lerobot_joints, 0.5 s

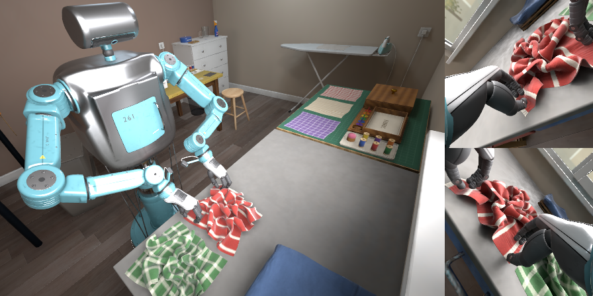R joints 68 34 -101 103 21 -56 77, 476 -90 796, 2 1 -100, 95 30 2, 33, tips 15 22 125, 21 70 126, 4 70 126. L joints 47 26 -77 104 7 -84 84, 462 92 793, 2 0 -100, -99 -17 -2, 11, tips 17 -38 121, 21 -61 123, 4 -67 123. Torso joints 322. Base. Camera 922 -370 1461, -55 60 -58, 77 63 -7
{"right_j1.pos": 68.4, "right_j2.pos": 33.6, "right_j3.pos": -100.6, "right_j4.pos": 102.9, "right_j5.pos": 20.5, "right_j6.pos": -56.2, "right_j7.pos": 77.1, "right_grip.pos": 35, "right_thumb_x.pos": 14.9, "right_thumb_y.pos": 21.6, "right_thumb_z.pos": 124.5, "right_index_x.pos": 21.1, "right_index_y.pos": 69.8, "right_index_z.pos": 125.8, "right_middle_x.pos": 3.9, "right_middle_y.pos": 70.2, "right_middle_z.pos": 125.7, "left_j1.pos": 46.9, "left_j2.pos": 26.2, "left_j3.pos": -76.8, "left_j4.pos": 103.5, "left_j5.pos": 7.0, "left_j6.pos": -84.2, "left_j7.pos": 84.3, "left_grip.pos": 11, "left_thumb_x.pos": 16.5, "left_thumb_y.pos": -38.2, "left_thumb_z.pos": 120.8, "left_index_x.pos": 20.5, "left_index_y.pos": -60.8, "left_index_z.pos": 122.8, "left_middle_x.pos": 4.1, "left_middle_y.pos": -67.2, "left_middle_z.pos": 123.4, "t1.pos": 322.5, "forward.pos": 0.0, "left.pos": 0.0, "turn_left.pos": 0.0}

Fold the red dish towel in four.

{"right_j1.pos": 68.0, "right_j2.pos": 33.6, "right_j3.pos": -100.6, "right_j4.pos": 102.7, "right_j5.pos": 19.8, "right_j6.pos": -56.0, "right_j7.pos": 77.4, "right_grip.pos": 3, "right_thumb_x.pos": 15.4, "right_thumb_y.pos": 27.7, "right_thumb_z.pos": 124.7, "right_index_x.pos": 21.4, "right_index_y.pos": 66.5, "right_index_z.pos": 125.4, "right_middle_x.pos": 3.9, "right_middle_y.pos": 66.0, "right_middle_z.pos": 125.1, "left_j1.pos": 46.7, "left_j2.pos": 26.1, "left_j3.pos": -76.9, "left_j4.pos": 103.1, "left_j5.pos": 6.8, "left_j6.pos": -83.8, "left_j7.pos": 84.4, "left_grip.pos": 26, "left_thumb_x.pos": 14.9, "left_thumb_y.pos": -26.9, "left_thumb_z.pos": 124.5, "left_index_x.pos": 20.7, "left_index_y.pos": -67.6, "left_index_z.pos": 125.7, "left_middle_x.pos": 4.1, "left_middle_y.pos": -67.3, "left_middle_z.pos": 126.1, "t1.pos": 322.3, "forward.pos": 0.1, "left.pos": -0.1, "turn_left.pos": 0.0}
